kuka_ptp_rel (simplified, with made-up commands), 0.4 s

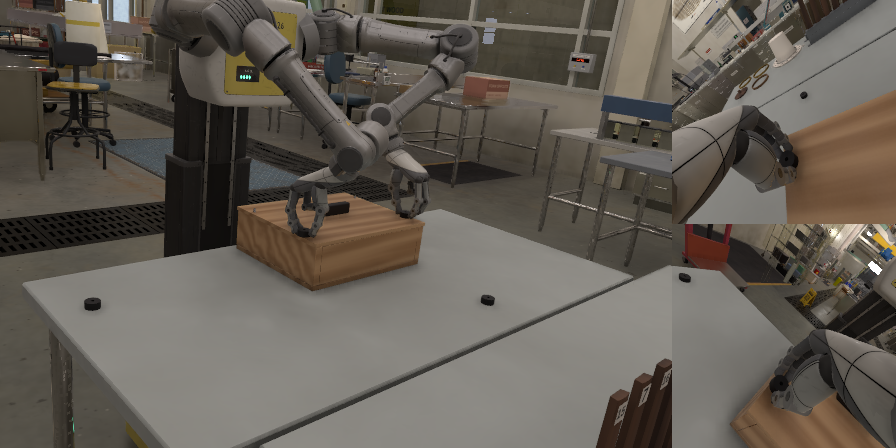R joints 90 32 -124 67 -46 84 17, 552 -160 125, -2 -2 -100, -96 -28 3, 22, tips 15 31 135, 26 68 136, 7 69 136, -10 44 67. L joints 82 50 -120 129 23 -77 136, 547 165 125, 3 1 -100, -96 -27 -3, 21, tips 16 -32 134, 26 -70 136, 7 -69 135, -10 -44 66. Torso joints 795. Base. Camera 1502 -966 529, -69 65 -30, 66 75 10

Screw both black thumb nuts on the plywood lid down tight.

R: PTP_REL {A1 -1.17, A2 2.61, A3 0.12, A4 0.23, A5 5.92, A6 -2.72, A7 7.02}
R: GRIP(6.5)
R: SET_ring({ring_x 0.0, ring_y 1.0, ring_z -0.9})
L: PTP_REL {A1 0.98, A2 3.34, A3 -3.34, A4 -0.77, A5 -8.51, A6 10.56, A7 -7.96}
L: GRIP(6.4)
SET_torso({t1 -0.8})
